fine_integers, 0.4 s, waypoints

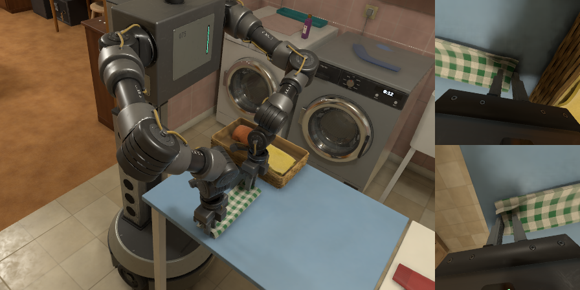R 424 -279 14, 0 5 -100, 3 100 5, 20. L 432 -38 14, 0 -8 -100, 4 100 -8, 20. Base. Camera 769 -894 903, -39 68 -62, 83 55 9
42428,-27868,1416,-511,-31373,-849,2028,43151,-3808,1408,-599,-31367,1304,1985,0,0,0

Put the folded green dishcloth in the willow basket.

42486,-26870,1216,-535,-31376,-876,871,43093,-4806,1408,-616,-31332,1279,889,1,0,6
